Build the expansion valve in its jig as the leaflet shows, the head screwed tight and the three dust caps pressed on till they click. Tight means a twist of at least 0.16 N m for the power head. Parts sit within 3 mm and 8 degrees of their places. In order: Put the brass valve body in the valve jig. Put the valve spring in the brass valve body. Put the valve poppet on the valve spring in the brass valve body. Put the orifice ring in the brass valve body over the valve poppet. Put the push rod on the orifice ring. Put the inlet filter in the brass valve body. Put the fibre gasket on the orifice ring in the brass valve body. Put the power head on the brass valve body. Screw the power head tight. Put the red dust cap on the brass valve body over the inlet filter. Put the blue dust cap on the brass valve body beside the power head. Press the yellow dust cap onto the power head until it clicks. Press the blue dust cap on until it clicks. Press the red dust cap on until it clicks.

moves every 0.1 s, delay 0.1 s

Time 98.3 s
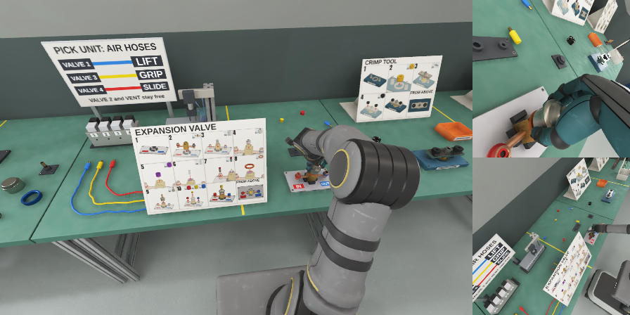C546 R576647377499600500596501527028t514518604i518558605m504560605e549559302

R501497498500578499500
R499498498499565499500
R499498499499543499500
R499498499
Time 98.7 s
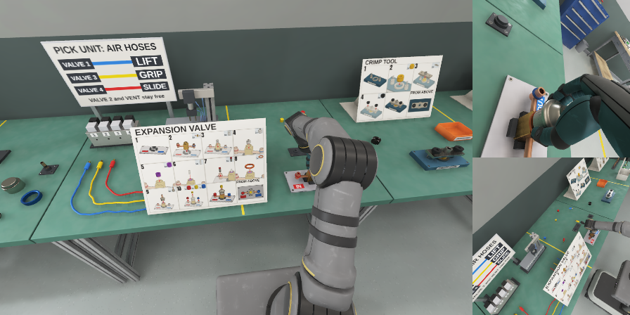C546 R576646376499600501591501458028t514518604i518558605m504560605e548568312

Rt501515497m500493498
hold
hold
hold
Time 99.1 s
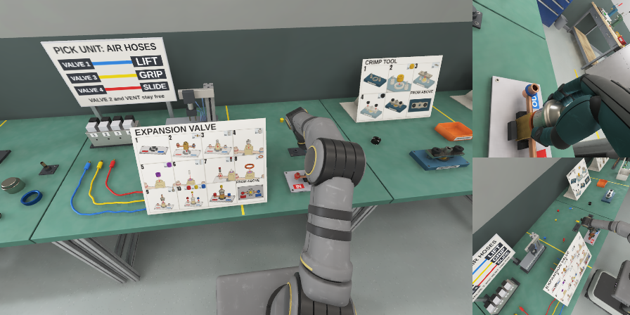C546 R576647376500600500582500442028t513518604i518558605m504560605e548572316

Rt501511498i499494499m500495499
Rt500503500i500498500m500499500
Rt500499500i500501500m500501500
Rt500499500i500501500m500501500
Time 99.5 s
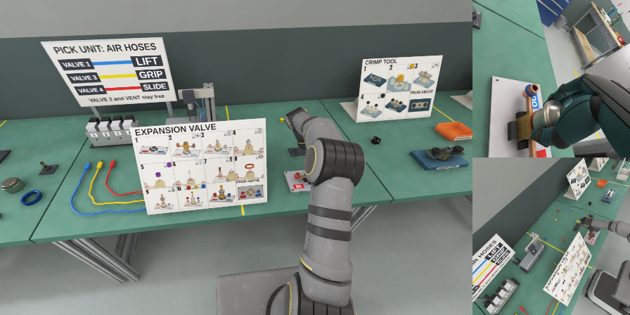C546 R576646376500600500582500442030t513517605i518559605m503561606e548572316

Rt500499500i500502500m500502500
Rt500498500i500502500m500503500
Rt500495500i500506500m500505500
Ri500506500
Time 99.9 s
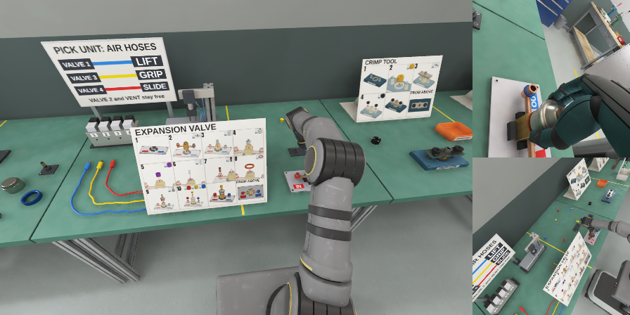C546 R576646376500600500581500442036t513514605i518562605m503564606e548572316

Rm500503500
Rt500499500
R500500500500495500500i499501500
R500499501500476500500
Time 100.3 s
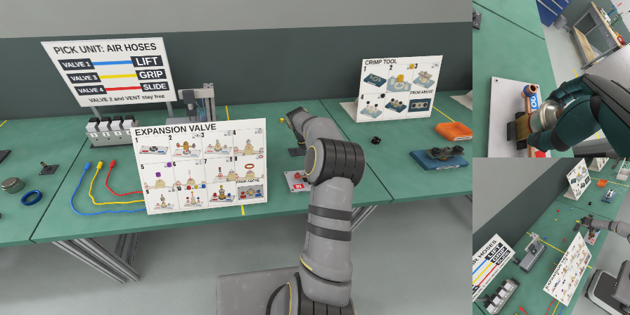C546 R576646376500600500582500443043t513511605i518566605m503567606e548572316

R500499501500453500500e500470472
R499498501500436500500i500501500
R499498501500427500500
R498498500500424500500
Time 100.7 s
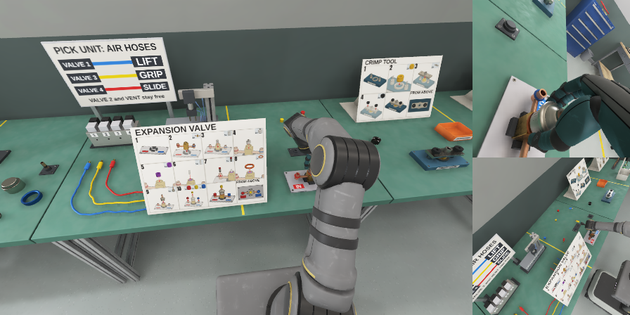C546 R576646377500600500599500484043t513511605i517567605m503567606e548565310

R497499500500423500500
R497499499500424500500
R497500498500426500500
R497500498500432500500
